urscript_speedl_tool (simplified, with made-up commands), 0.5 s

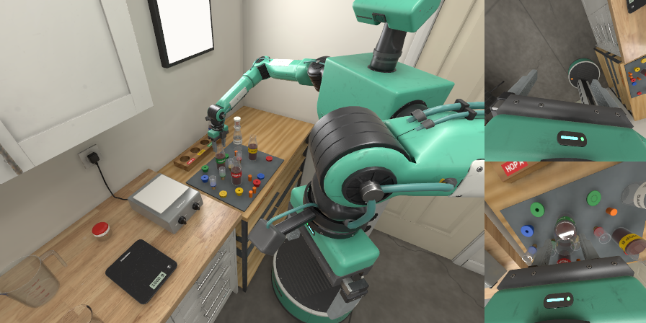R -132 769 1061, 0 100 -1, 64 1 77, 56. L 101 343 172, 0 100 0, -30 0 95, 110. Base. Camera 932, -1 64 77, 100 1 0

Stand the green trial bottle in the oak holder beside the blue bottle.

right: speedl(in_tool([0.000, 0.000, 0.000, 0.00, 0.00, 0.00]), a=5)
right: rq_move(218)
left: speedl(in_tool([0.000, 0.000, 0.000, 0.00, 0.00, 0.00]), a=5)
left: rq_move(0)
set_base([0.000, 0.000, 0.000])
